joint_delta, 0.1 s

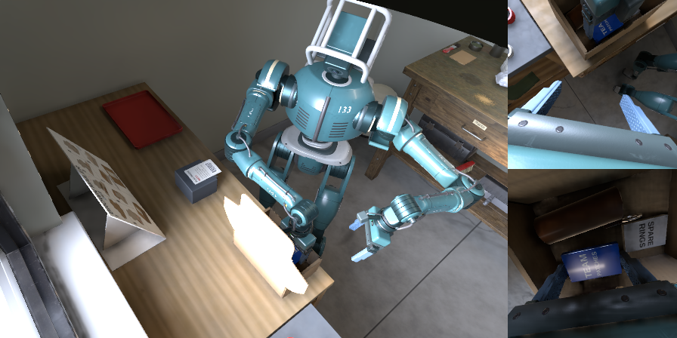R joints 83 0 -89 66 84 -88 94, 495 55 909, -1 -1 -100, -47 -88 1, 88. L joints 73 60 -62 108 96 -86 -29, 453 227 1012, 9 -35 -93, -97 -26 0, 100. Torso joints 398. Base. Camera 1155 64 1957, -65 -17 -74, -37 92 11

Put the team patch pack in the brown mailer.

R470496481480479536488490 L498501499500499503499500 T502 B500500500
